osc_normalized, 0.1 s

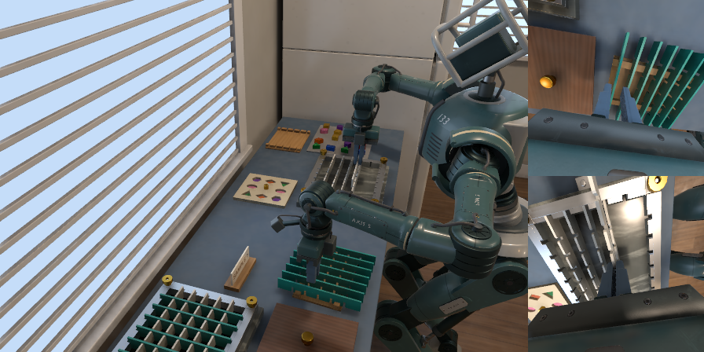R 345 -86 91, 0 0 -100, -100 -2 0, 3. L 364 474 80, 0 0 -100, -7 -100 0, 17. Base. Camera 212 1241 799, 28 -81 -51, -95 -32 -1

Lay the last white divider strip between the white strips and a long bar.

[-0.070, 0.067, -0.027, 0.000, 0.000, 0.000, 0.99, 0.000, 0.000, 0.000, 0.000, 0.000, 0.000, 0.69, 0.000, 0.000, 0.000]
